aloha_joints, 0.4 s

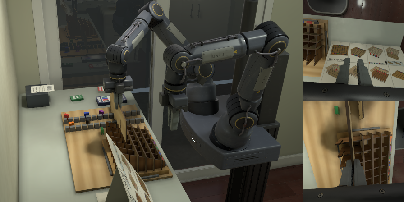R joints -3 41 34 86 -40 75 -41, 481 -52 219, -1 0 -100, -100 1 1, 3. L joints -16 3 -21 91 -19 85 -4, 389 332 345, 0 0 -100, 1 100 0, 14. Torso joints 589. Base. Camera 780 1313 987, -27 -84 -47, -96 29 4
[-0.276, 0.052, -0.361, 1.591, -0.336, 1.477, -0.063, 0.13, -0.048, 0.715, 0.602, 1.508, -0.702, 1.315, -0.709, 0.03, 0.589, 0.000, 0.000, 0.000]

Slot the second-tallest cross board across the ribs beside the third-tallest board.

[-0.276, 0.052, -0.361, 1.590, -0.335, 1.477, -0.063, 0.13, -0.203, 0.836, 0.581, 1.394, -0.714, 1.334, -0.606, 0.00, 0.589, 0.000, 0.000, 0.000]
